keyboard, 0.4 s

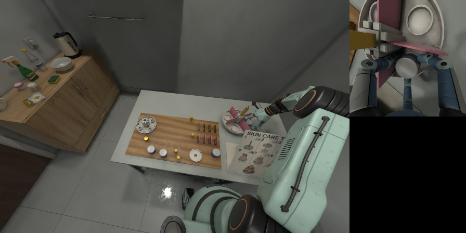R 524 716 429, -31 95 7, 95 31 -4, 50, tips 0 -33 147, 28 16 147, -29 17 146. Base. Camera 1559, 0 83 56, 100 0 0

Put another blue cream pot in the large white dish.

> r8 z4
